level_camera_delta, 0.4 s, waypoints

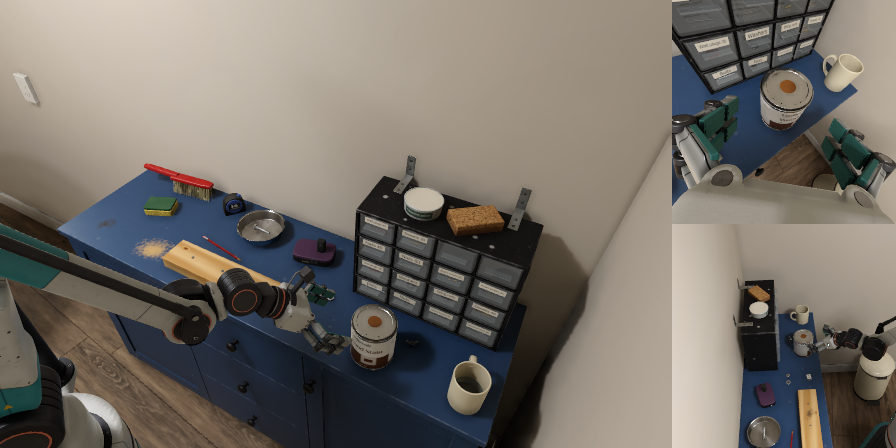R 4 821 608, 74 64 20, 26 0 -96, 120. Camera 974, 0 66 75, 100 0 0

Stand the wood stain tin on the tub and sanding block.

R569559518500500499501
